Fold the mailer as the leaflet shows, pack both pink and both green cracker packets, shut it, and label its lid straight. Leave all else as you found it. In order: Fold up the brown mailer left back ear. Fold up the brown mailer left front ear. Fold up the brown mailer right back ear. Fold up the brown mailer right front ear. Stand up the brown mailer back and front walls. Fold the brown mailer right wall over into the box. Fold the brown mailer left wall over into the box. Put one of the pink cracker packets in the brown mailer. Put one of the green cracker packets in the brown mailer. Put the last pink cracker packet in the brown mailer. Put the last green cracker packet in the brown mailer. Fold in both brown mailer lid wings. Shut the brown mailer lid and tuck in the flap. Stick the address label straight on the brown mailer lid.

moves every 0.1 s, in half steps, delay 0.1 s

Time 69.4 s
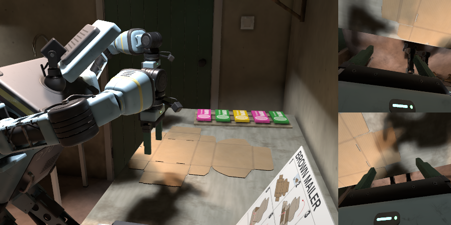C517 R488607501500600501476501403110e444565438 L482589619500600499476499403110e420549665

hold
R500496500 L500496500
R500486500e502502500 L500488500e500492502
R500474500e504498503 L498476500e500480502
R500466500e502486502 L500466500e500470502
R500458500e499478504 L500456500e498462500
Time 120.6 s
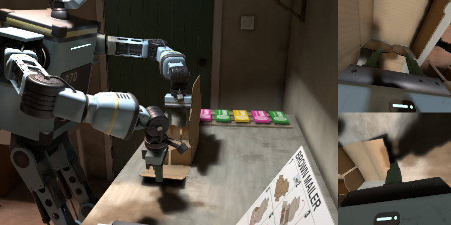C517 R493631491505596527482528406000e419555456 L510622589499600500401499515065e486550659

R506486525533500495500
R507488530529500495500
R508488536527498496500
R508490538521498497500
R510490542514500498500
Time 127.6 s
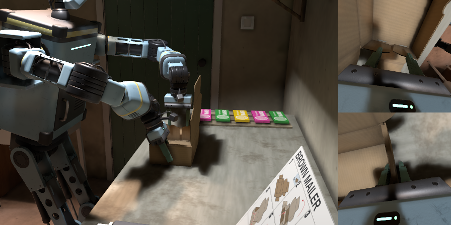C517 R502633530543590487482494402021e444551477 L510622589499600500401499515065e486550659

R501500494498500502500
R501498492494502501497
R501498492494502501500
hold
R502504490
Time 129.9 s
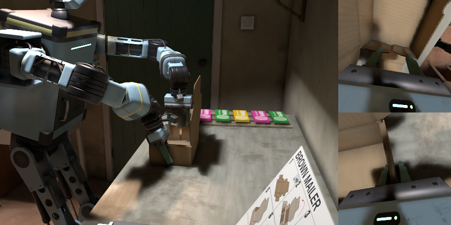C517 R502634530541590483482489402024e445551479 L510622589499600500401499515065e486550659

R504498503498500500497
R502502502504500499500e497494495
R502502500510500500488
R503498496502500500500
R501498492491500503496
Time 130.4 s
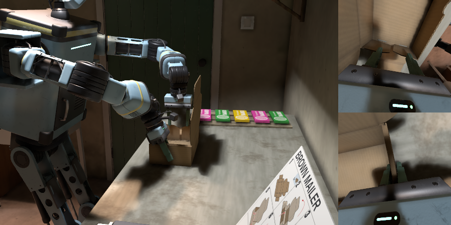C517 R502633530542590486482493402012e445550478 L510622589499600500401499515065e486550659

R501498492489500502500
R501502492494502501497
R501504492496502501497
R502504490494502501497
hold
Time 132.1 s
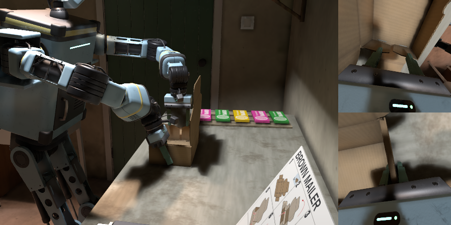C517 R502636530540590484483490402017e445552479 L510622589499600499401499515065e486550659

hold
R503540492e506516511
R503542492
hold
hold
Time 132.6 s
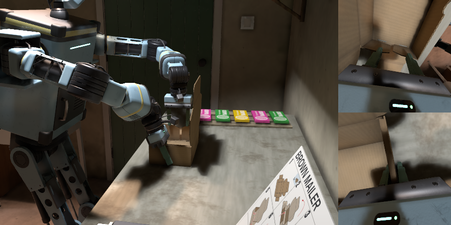C517 R502636530539591484483490402017e445552479 L510622589499600499401499515065e486550659

hold
R505516493
R505494493 L501532506502500498504
R507492493 L497530508
L495526507501500496500
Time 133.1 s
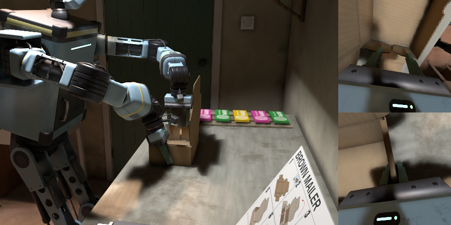C517 R502635530539590483483489402017e445551479 L510622589498600500401499515065e486550659

hold
hold
hold
R501504494
hold
hold
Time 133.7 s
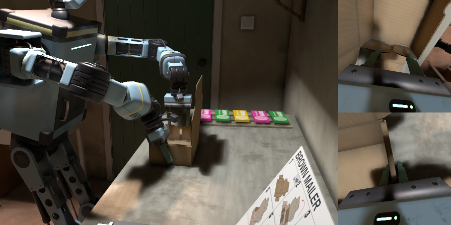C517 R502634530541589482482489402017e445551479 L510622589499600499401499514068e486550660

R501506494502500498495 L491528507502502498496
R503508496506500499500 L489528506
R501512492
R501516492
R501524492498502500500
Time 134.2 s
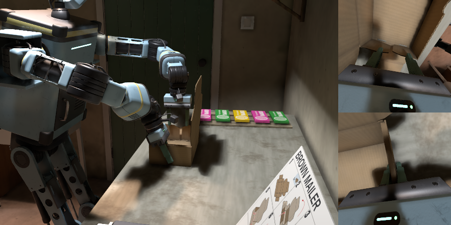C517 R502635530542590486483492402013e444552478 L509622589500600500401500515064e486550660

R499530492
R500536490
R500540490e503516507
R500538490
hold
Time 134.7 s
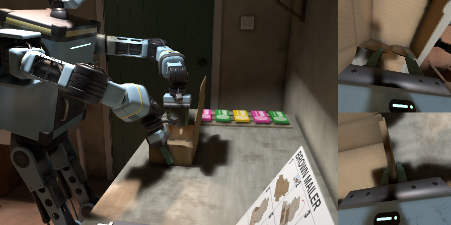C517 R502636530541590486482493402013e445552479 L509621589500600499401500515063e486550660

hold
hold
hold
hold
hold
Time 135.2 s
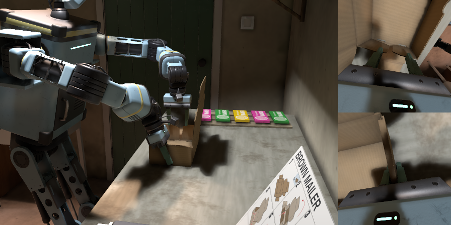C517 R502636530540591486482493402013e445552479 L509622589499600500401499515063e486550660

hold
hold
R504526490499500494500 L495530505501500504500
R503518492503500494500 L495532505503500509500
R503516494 L495532505503502507500
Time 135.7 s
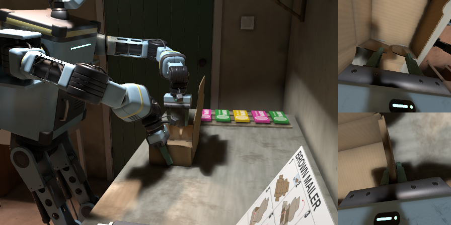C517 R502636530540591488481495402013e444552478 L509622589496600500401496514062e486551659

R503516492499498494495
hold
R503518492
hold
L497526504
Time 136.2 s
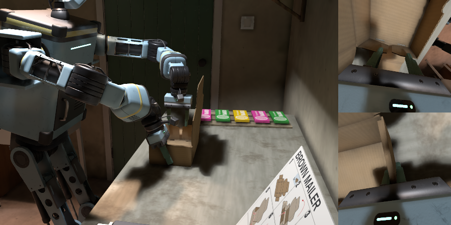C517 R502636531540591489482497402010e444552477 L509622589495600500401495514062e486551659

R504518490495500495497 L497506504
L497484508502500502460
L504474525500500500460
L511476544500498500460
L512486554500480500460
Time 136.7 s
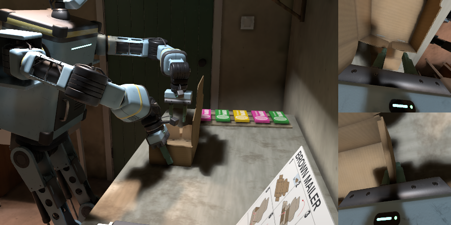C517 R502636531540591490482497402009e444552477 L509617595495600501401495514029e486548664

L514488555500458498471e489486547
L514490555503446496500e489484545
L512494554503440494500
L511500556503438496500
L514500555503438496500
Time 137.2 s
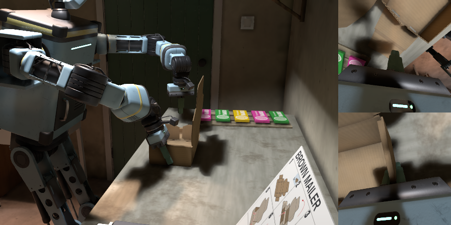C517 R502636531540591490482497402009e444552477 L513613610498600501407499464000e482545678

L512506554503438496500
L509512556503438494500
L512520554503438494500e484500534
L513528549503438496500
L516538539503438496500
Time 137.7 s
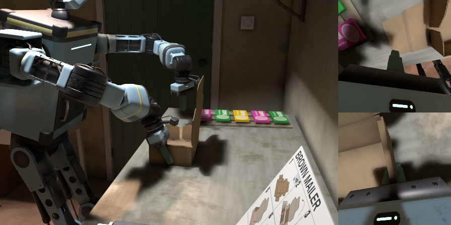C517 R502636531541591490482497402009e444552477 L516617626501600504443504418000e478546688

L516550529503440494500
L515556521503448496500
L514554516501460496500
L509532509500478498500
L504512503
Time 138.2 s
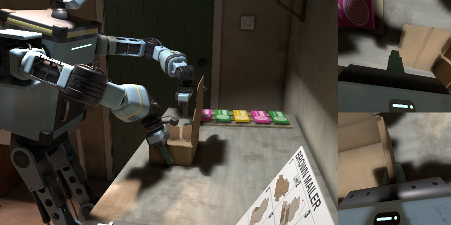C517 R502636531541591490482497402009e444552477 L519629632501600507482507402000e477552688

hold
hold
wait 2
L501502496
hold
hold
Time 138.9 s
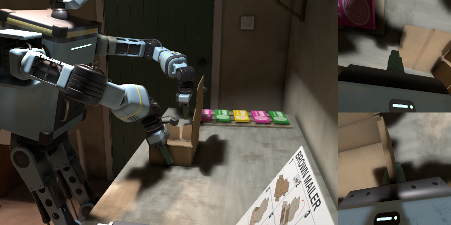C517 R502636531541591490482497402009e444552477 L519629631501600507482507402000e477552688

L502502498
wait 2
L501538504500496500500e501510494
L501570508500492500500
L501564504
L502538498
L501514492
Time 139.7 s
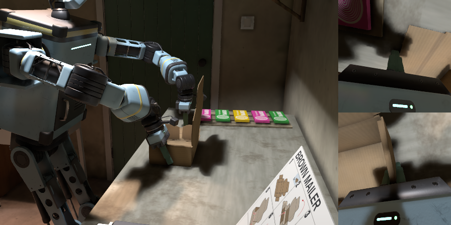C517 R502636531541591490482497402009e443552477 L519640632501600507485507401000e477557686

L500510488
L499508482
L498506477
L499500480496500501500
L499494484494500501500
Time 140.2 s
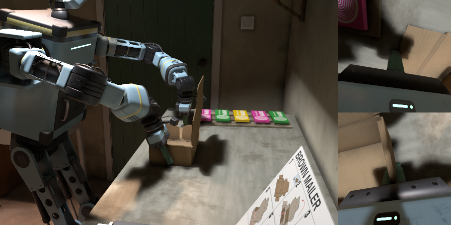C517 R502636531541591490482497402009e443552477 L519640631501600508486508401000e478557685

L500488486490500500500
L500484486484500501500
L498482486477502502500
L497480483471502504500
L495482483467500507500
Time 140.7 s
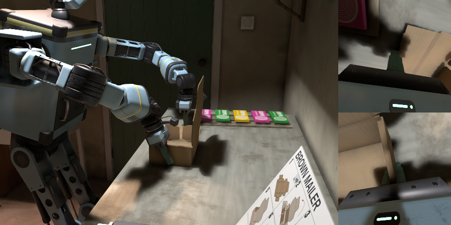C517 R502636530541591490482497402009e443552476 L519636630500600495486495401000e475557691

L495482481463502506500
L494484477461502506500
L494484475460502508500e480506525
L495488471465502507500
L493490465469500505500
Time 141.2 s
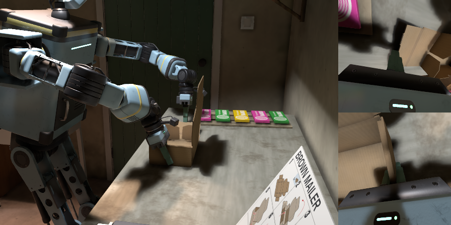C517 R502636530541591490482497402009e443552476 L519631628495593464487463408000e469558699

L490490458473500504500
L494488463479502503500
L496490459486502502500
L497498457491500503500
L498518463494500501500
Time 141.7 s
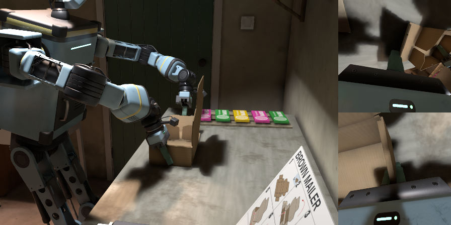C517 R502636530541591490482497402009e443552476 L517628618492584447487447416000e469562698

L498536471496500501500
L496548475
L499544482502500500500
L500512486504500499500
L500480486509500497500
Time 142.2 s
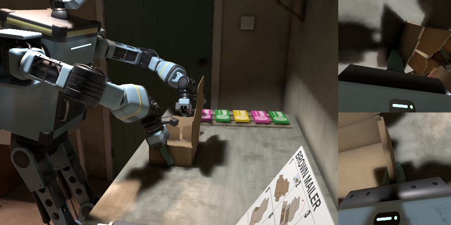C517 R502636530541591490481497402009e443552476 L516637613492584447488446417000e470566693

L501460482512500498500e515466492
L500456478512500498500
L499454469512500498500
L498456461514498498514
L498462459514498498500
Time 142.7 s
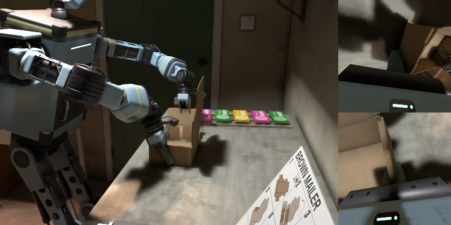C517 R502636530541591490481497402009e443552476 L515625607493590456487456411000e475558689

L498472459512500498522
L499480457512500498500
L499488455511500498513
L497504455e518494460
L497514457
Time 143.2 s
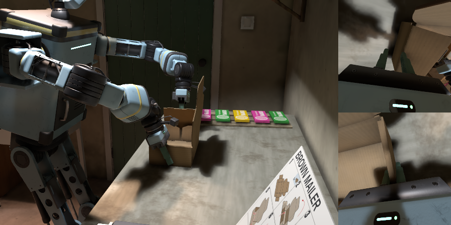C517 R502636530541591490481497402009e443552476 L514619595495594466486466407040e481554678

L497514453
L494512446500500500500
L496518461514500498500
L500518486529498496497
L504516499535498495500
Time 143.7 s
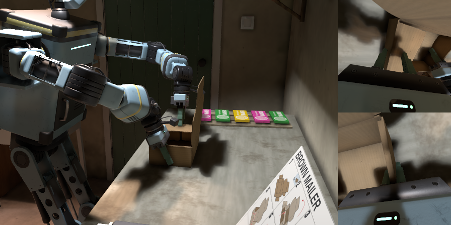C517 R502636529541591490481497402009e443552476 L512622584496596474486474405039e485554666

L505518505535500495500
L506514503523500496500
Le502492488
hold
hold
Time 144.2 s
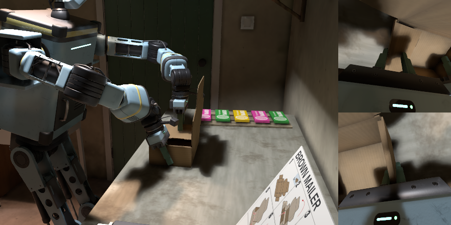C517 R502636529541591490481497402009e443552476 L512624584499600493485493401037e486551657

hold
L504514503503500492500
L506524503504500485500
L506528501505500481500
L508532503505498479500
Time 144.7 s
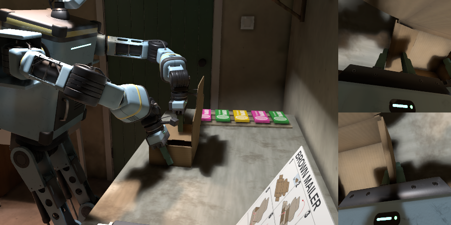C517 R502636529541591490481497402009e443552476 L513627585507600495485496401037e486551657

L508538503502498474500
L510542504499500467496
L509532507495502465500e498508512
L510516512495502465488
L510504514500500476500
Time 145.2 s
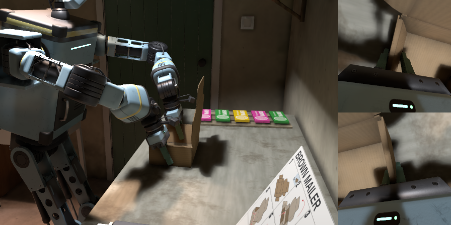C517 R502636530541591490481497402009e443552476 L514635585535594494485500401029e486554659

L507502517504498486490
L508502515509498491490
L508500515511496496491
L508498511511496498492
L505496505
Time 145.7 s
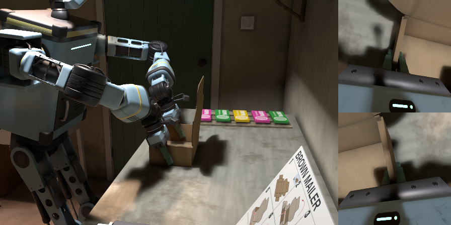C517 R502636530541591490482497402009e443552476 L515634588543590496485503401011e486553660

hold
L505498505506498499497
hold
hold
L507514505
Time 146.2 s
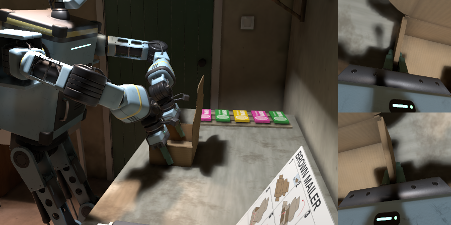C517 R502636530541591491482498402009e443552476 L515633588544590496484503401010e486553660

L507528507
L505536507
L505546507
L505548509
L503546509
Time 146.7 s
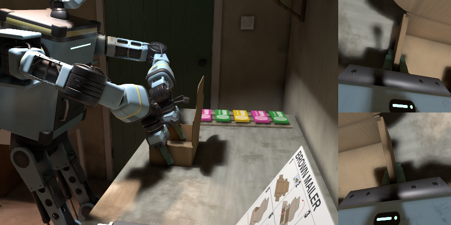C517 R502636530541591490482497402009e443552477 L515637588544590494484502401011e485556661

Le501516480
L503540509
hold
hold
R504504499500500500500
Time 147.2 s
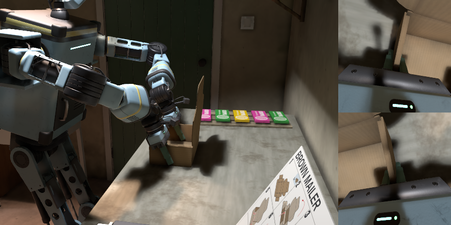C517 R502636530541591490482497402009e443552477 L515637588543590494484501401010e485556660

hold
hold
hold
R504502499500500500500
hold
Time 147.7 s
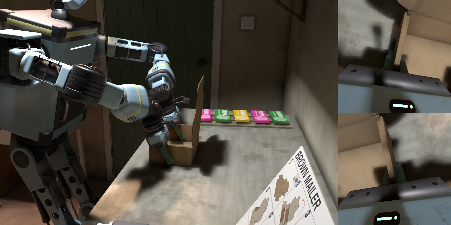C517 R502636530539592491481499402009e443552476 L515637588543590494484502401010e485556660

hold
hold
hold
R504502499498500500519 L505538509509496497518
hold
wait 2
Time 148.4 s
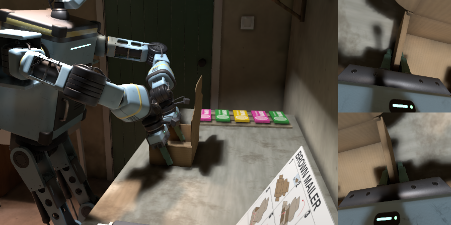C517 R502636530539591491481498402028e443552476 L515638588542590496484503401028e485555660

hold
L505536505
hold
hold
R502476500 L505488505
R502444500 L505442507503496494500
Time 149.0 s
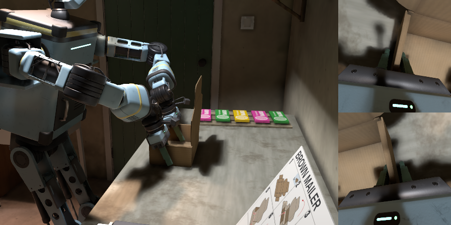C517 R502635530539592491481498402028e443551476 L515638589541591497484504401028e486555660

R502418498 L506398503e504442513
R493418495500500500512 L497396508503502496540e501434520
R475436468 L493424545507522505540e489444559
R457454437 L493458584512544512540e474456597
R447460425 L506480604514554514539e465468608
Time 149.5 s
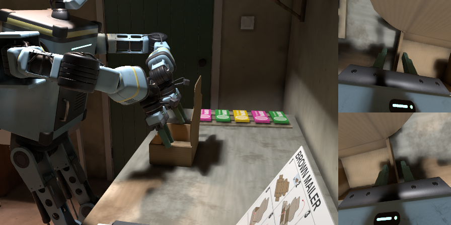C517 R499615525540591491481498402040e435540466 L515615596541591496474508404056e484540673

R444460422e420474433 L522492605516556517500e460478597
R445458422e413476438 L536498603516556517500e461486579
R447460423e409482445 L543502600514554516500e464492561
R447464423e407490451 L543508598514554514500e473498544
R452464430e409494459 L546506594516554515500
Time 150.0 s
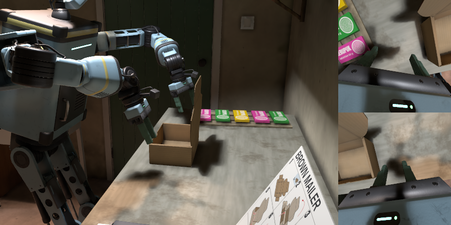C517 R483603504540591491482498402040e410534450 L524612624525596490428512432088e474536694

R468478457 L548508595516554515500
R490494484 L554504596514554514500
L556508596516556517500
L554510594516558517500
R500502500 L546524580514556514500
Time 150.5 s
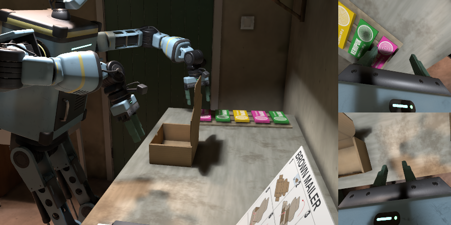C517 R478599496539591491482498402040e402534447 L539613650508599494403506478088e474538695

L538538565512552512500
L522530538509536507500
L508514513
hold
hold
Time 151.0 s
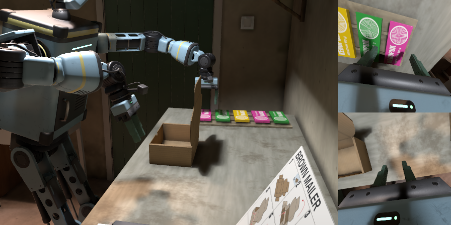C517 R478599496539592491482498402040e402534447 L546619662500600499400500510088e477543690

hold
hold
hold
R496504497 L500500500
hold
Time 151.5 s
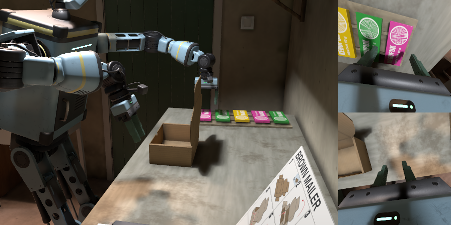C517 R477599496539592491481498402040e402534447 L546619662500600500400500510088e477543690

hold
L500508502500500500497
L497546508500498500500e503514494
L492580511500496502497
L493570507
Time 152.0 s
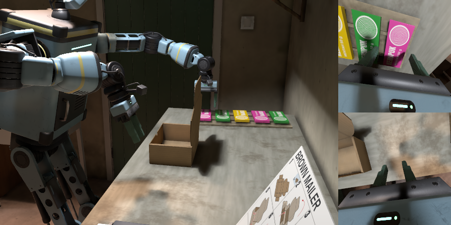C517 R477599496539592491481498402040e402534447 L545628663500600500400500508082e478546688

L497542504
L500526500
L500524498500500498497
L500516498
L500506500500500500497
